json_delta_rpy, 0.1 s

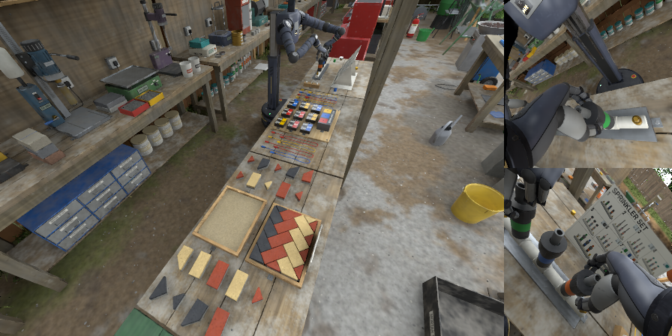R 439 -112 159, 0 -1 -100, 94 33 0, 60, tips 14 9 124, 24 84 126, 6 84 125, -10 40 66, -22 39 60. L 438 110 157, -1 0 -100, 91 41 -1, 45, tips 24 -18 124, 24 -78 125, 4 -78 125, -11 -43 55, -22 -42 51. Base. Camera 863 -2421 959, -34 60 -72, 89 45 -5

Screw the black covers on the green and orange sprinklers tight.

{"right": {"position": {"x": 0.6, "y": -1.3, "z": -0.8}, "grip": 0.62}, "left": {"grip": 0.31, "index": {"index_x": 1.1, "index_y": -0.6, "index_z": 0.2}}}
